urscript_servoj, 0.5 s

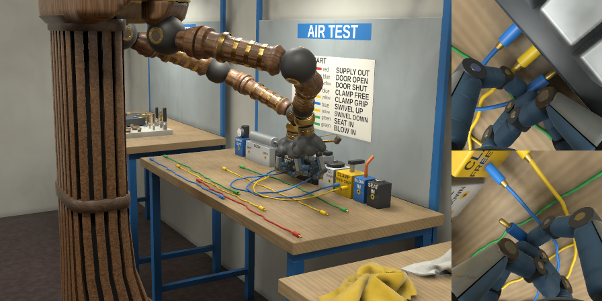R joints 55 82 -117 109 61 -62 -119, 652 -280 71, 20 1 -98, -98 -4 -20, 0, tips 0 35 115, 14 0 157, 0 -7 139, -9 0 156. L joints 5 71 -105 69 66 -85 -107, 710 -21 24, 9 31 -95, 99 2 10, 0, tips 0 -34 115, 12 0 158, 0 7 139, -11 -1 157. Torso joints 464. Base. Camera -643 -2087 628, 45 87 -20, 89 -46 0
servoj([0.9686, 1.4253, -2.0424, 1.9005, 1.0588, -1.0758, -2.0710]) # right
rq_move(255) # right
set_thumb([0.000, 0.035, 0.115]) # right
set_index([0.014, 0.000, 0.157]) # right
set_middle([0.000, -0.007, 0.139]) # right
set_ring([-0.009, 0.000, 0.156]) # right
servoj([0.0842, 1.2432, -1.8363, 1.1987, 1.1435, -1.4799, -1.8629]) # left
rq_move(255) # left
set_thumb([0.000, -0.034, 0.115]) # left
set_index([0.012, 0.000, 0.158]) # left
set_middle([0.000, 0.007, 0.139]) # left
set_ring([-0.011, -0.001, 0.157]) # left
set_torso([0.464])
set_base([0.000, 0.000, 0.0000])

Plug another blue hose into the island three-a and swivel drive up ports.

servoj([0.9685, 1.4251, -2.0425, 1.8992, 1.0596, -1.0752, -2.0726]) # right
set_thumb([0.000, 0.034, 0.122]) # right
set_index([0.009, 0.000, 0.152]) # right
set_middle([0.000, -0.013, 0.130]) # right
set_ring([-0.002, 0.000, 0.150]) # right
servoj([0.0934, 1.2631, -1.8759, 1.2559, 1.0650, -1.4478, -1.8009]) # left
set_thumb([0.000, -0.034, 0.118]) # left
set_index([0.006, 0.000, 0.153]) # left
set_middle([0.000, 0.011, 0.133]) # left
set_ring([-0.004, -0.001, 0.152]) # left
set_base([0.000, 0.000, 0.0002])
